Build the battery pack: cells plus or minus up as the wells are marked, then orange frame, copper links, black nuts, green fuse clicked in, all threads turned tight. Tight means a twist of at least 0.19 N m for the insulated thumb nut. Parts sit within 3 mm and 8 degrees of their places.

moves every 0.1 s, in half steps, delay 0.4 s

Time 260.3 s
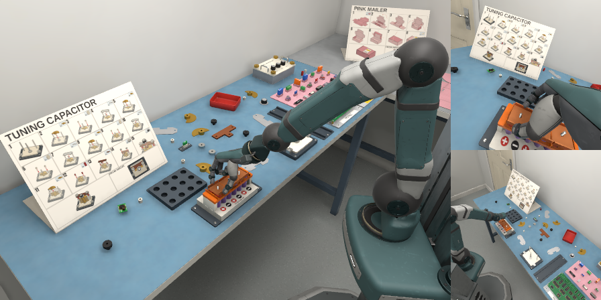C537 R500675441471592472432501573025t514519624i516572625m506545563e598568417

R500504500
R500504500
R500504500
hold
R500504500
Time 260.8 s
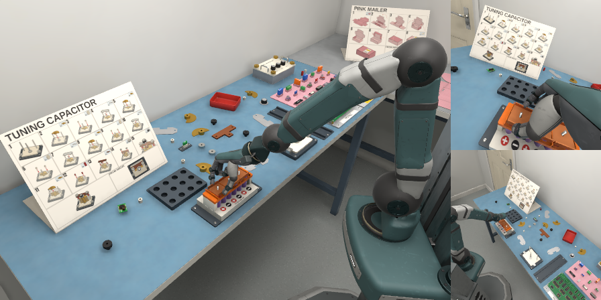C537 R500676441471592472432501573025t514519624i516572625m506545563e597568417

R500506502
R502506502500500500500
R500504500
R500502500500500500500
R500500500 B500500500
hold
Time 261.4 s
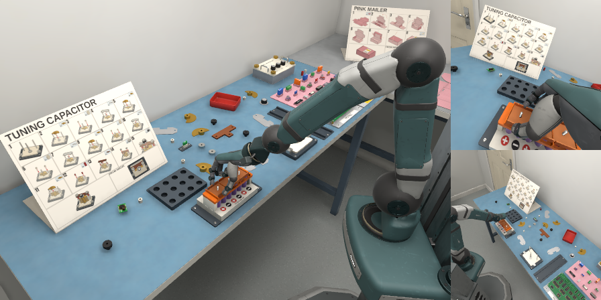C537 R500677441471592472432501573025t515519624i516572625m506545563e597568417

hold
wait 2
R500500500500498498500
R498498500506492493500
R498498500508488491500
R502500500500500498500
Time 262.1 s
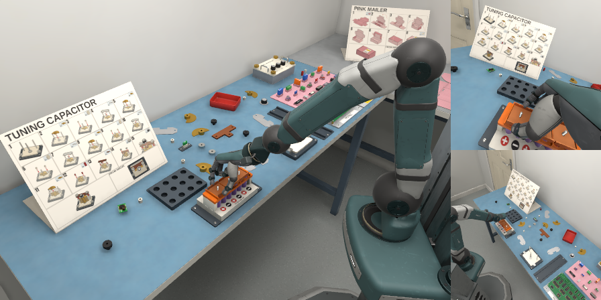C537 R500677441471591472432501573025t515519624i516572625m506545563e597568417

R503500503490514508500
R504502501487518514500
R502502498489514512500
R498502498498502502500t502519496
R496500499506490491500
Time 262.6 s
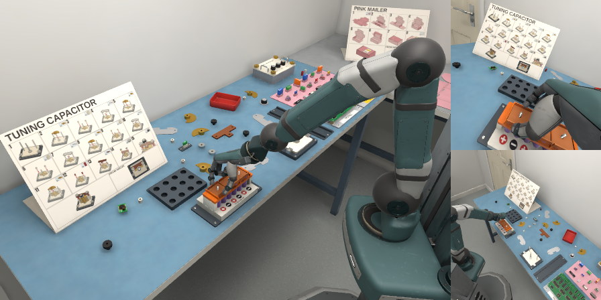C537 R500676441474593473430501571025t515519624i516572625m506545563e597568417

R498500500508490491500
R500500500
R500500500500498498500
hold
R500502500500500500500
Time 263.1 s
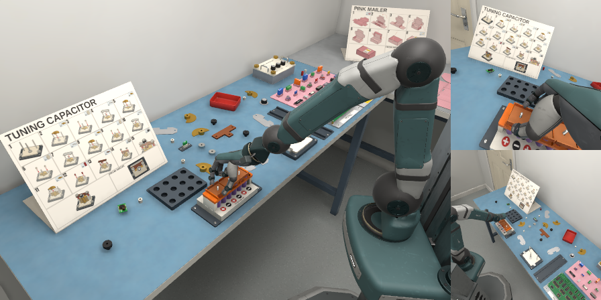C537 R500676441471591471432502574025t515519624i516572625m506545563e597568417

hold
hold
Rt501518496i501484496
Rt501513498i500490499
Rt501500502i500505502m500499503
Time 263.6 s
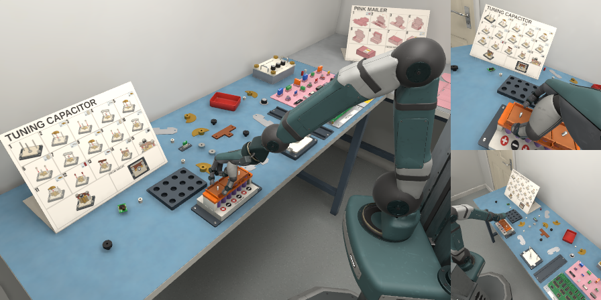C537 R500676441472592472431501573025t516519624i516572625m506545563e597568417

Rt500484502i500522501m500498507
Rt500475500i500527499m500500507
Rt499474498i500522498m500500506
Rt500482497i501513498m500500505
Rt500491498i501507498m500499504
Rt500496499
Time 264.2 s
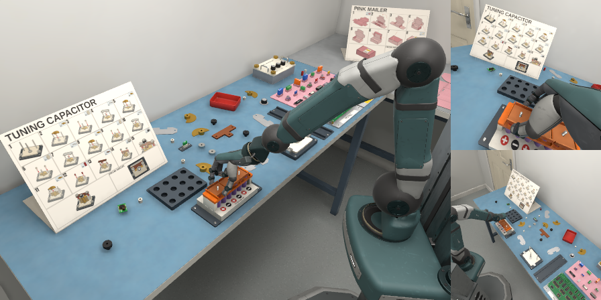C537 R500677441472592472431501573027t516518625i515576627m506545565e597568417

Rt500501501i500497501
R500490500t500512501i500487501
R500478502t500513501
R499468514502502498500t500513501i500490497
R497460532502504498500i500491488
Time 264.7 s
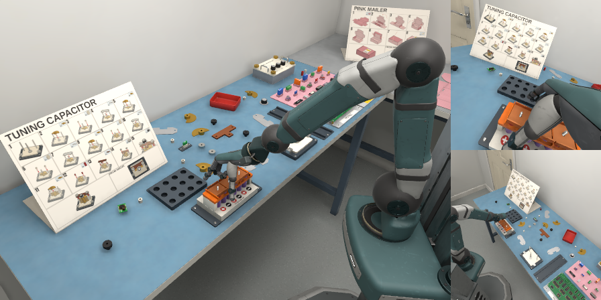C537 R500677441472592472431502573070t516488623i516604624m506543574e597568417

R496466558505506497500i500488483
R494478585506510493500t500500497i501490485
R492490603506510491500t500504493i501491492
R493498611508510491500t500509486i500497498
R494500615508508491500t500511484i500497500
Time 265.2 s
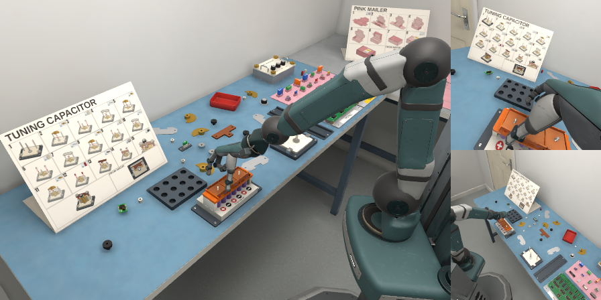C537 R500670444472592473432501574046t516504626i516586622m506543574e601567416

R494500615508508491500t500510487
R493500617508506491500t500504498
R493500617510504492500t499500502i500496499m500500499
R493500617510504492500t500503499i500499500m500501500
R494500615508502491500t500504496i500497499m500500499
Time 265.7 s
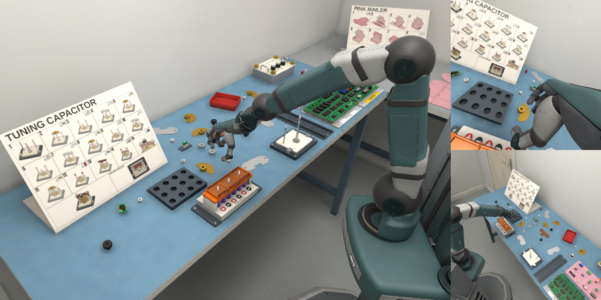C537 R498667470478595481439502579030t516514613i516574607m506543574e594569423

R496500616508502491500t501507495i501495498m500500497
R496500616508500491500t501501499i500502501m500500501
R494500615508498491500m500500501
R492500615510498492500i499504501m500500502
R492500615509498494500
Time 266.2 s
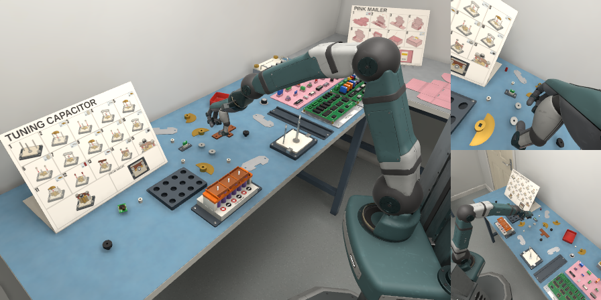C537 R496667501485598488442501581022t516520608i517571607m506544574e583575436

R494500613508496491500
R493504607508496491500
R493512601508496493500
R495528579507496495500
R498546555
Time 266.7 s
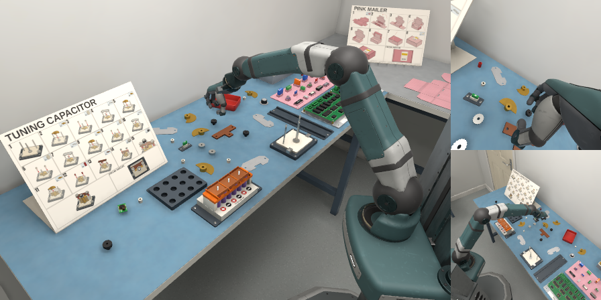C537 R494667532493600494441501581022t517521607i517572607m506544574e574587453

R498560528504500499500
R500570510
R502560502502500500500
R500542500
R500520500
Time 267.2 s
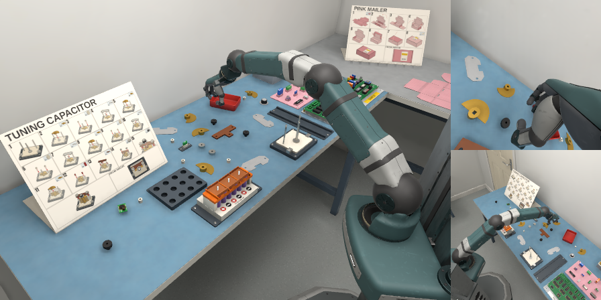C537 R493673556500600499438501579022t517521607i517572607m506544574e568605468

hold
hold
hold
hold
hold
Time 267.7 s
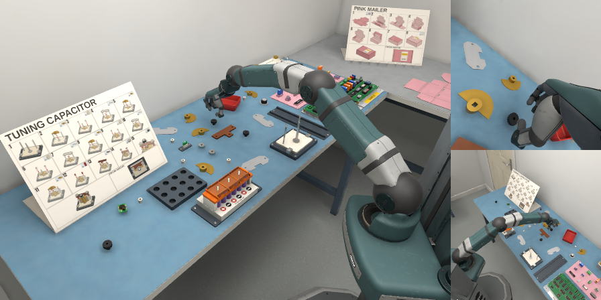C537 R493687557500600500438500578022t517521607i517572607m506544574e566610470

R500500498
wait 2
R501510496
R501522494
R499532494
R501538496
R500532498
R500520500500500500500
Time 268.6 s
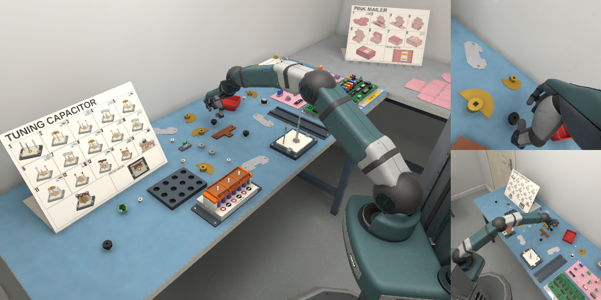C537 R493688557500600500438500578022t517521607i517572607m506544574e566610470

hold
hold
hold
Rt500505500i500495500
hold
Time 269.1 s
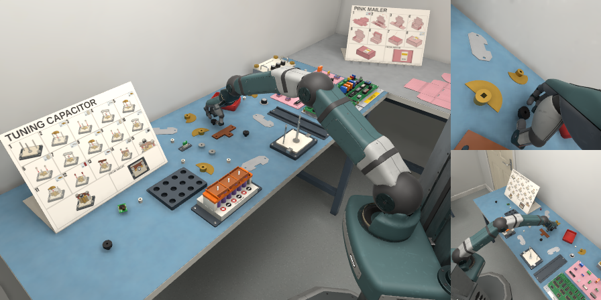C537 R493696556500600500438500578022t517521607i517572607m506544574e565612471

hold
Ri500495500
Rt500501500
Rt500497500i501495500
Ri501495500
Ri501495500
